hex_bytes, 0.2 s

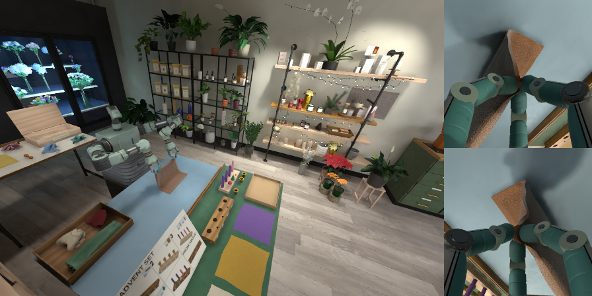R -464 869 1018, 28 95 -12, -11 16 98, 6, tips 0 -12 144, 8 5 143, -10 5 144. L -375 867 1234, 29 95 -12, 77 -16 62, 4, tips 0 11 145, 8 -4 143, -9 -4 144. Base. Camera 1039, 3 51 86, 100 -6 0

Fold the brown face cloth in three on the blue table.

800800800800800800FFF8008008008008008008008008008067FF801800800800FFF800800800800800800800800800800800800
